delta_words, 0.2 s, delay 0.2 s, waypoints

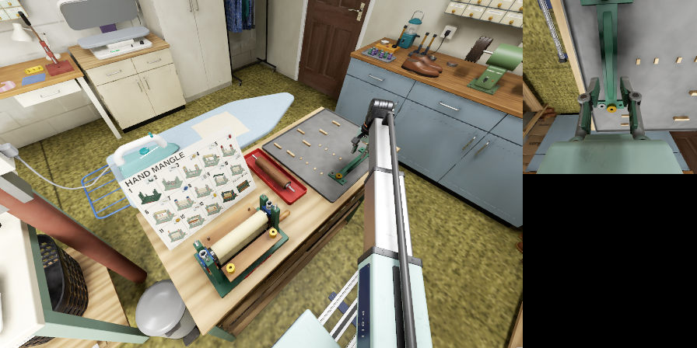R 444 686 701, 0 100 0, -66 0 75, 35. Base. Head 50 50. Camera 778, 0 77 64, 100 0 0

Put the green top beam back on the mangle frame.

R down 5 cw 1 B500500500 E498499
